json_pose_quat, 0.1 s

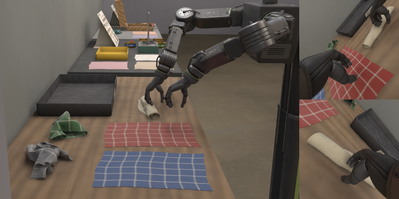R 514 -55 37, -26 -1 -97, 97 3 -26, 35, tips 12 15 105, 18 63 105, 3 63 105, -11 64 102, -23 65 92. L 449 201 101, 0 0 -100, -96 26 0, 30, tips 13 -18 105, 17 -61 105, 3 -60 105, -11 -61 102, -23 -62 91. Base. Camera 617 1782 570, -4 -96 -27, -100 3 1
{"right": {"position": [0.514, -0.055, 0.037], "rotation": [0.089, -0.690, -0.712, 0.094], "gripper": 0.035, "thumb": [0.012, 0.015, 0.105], "index": [0.018, 0.063, 0.105], "middle": [0.003, 0.063, 0.105], "ring": [-0.011, 0.064, 0.102], "little": [-0.023, 0.065, 0.092]}, "left": {"position": [0.449, 0.201, 0.101], "rotation": [0.001, 0.606, -0.795, 0.000], "gripper": 0.030, "thumb": [0.013, -0.018, 0.105], "index": [0.017, -0.061, 0.105], "middle": [0.003, -0.060, 0.105], "ring": [-0.011, -0.061, 0.102], "little": [-0.023, -0.062, 0.091]}, "base": [0.000, 0.000, 0.000]}

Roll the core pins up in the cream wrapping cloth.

{"right": {"position": [0.520, -0.056, 0.036], "rotation": [0.090, -0.690, -0.712, 0.095], "gripper": 0.038, "thumb": [0.012, 0.016, 0.104], "index": [0.018, 0.064, 0.106], "middle": [0.003, 0.068, 0.106], "ring": [-0.011, 0.063, 0.102]}, "left": {"gripper": 0.029, "thumb": [0.013, -0.018, 0.104], "little": [-0.023, -0.061, 0.091]}}
